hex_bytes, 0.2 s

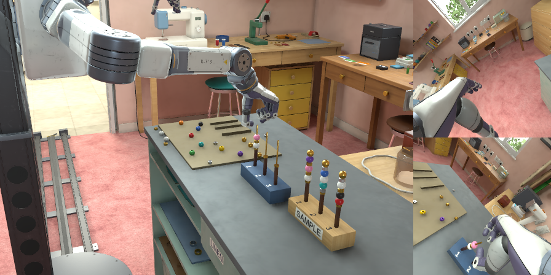R 138 430 1162, 1 100 0, 79 -1 62, 15, tips 17 25 107, 17 68 108, 7 43 74, -10 40 66, -21 39 60. L -163 206 1893, 0 100 0, -79 0 -61, 96, tips 15 12 123, 21 -106 124, 4 -106 125, -13 -107 122, -28 -104 102. Base. Camera 591, 0 37 93, 100 0 0

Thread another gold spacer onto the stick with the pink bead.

9358067307F87FB756DCD800800800800800800800800800800800800800800800800800800800800800000800800800800800800800800800800800800800800800800800800
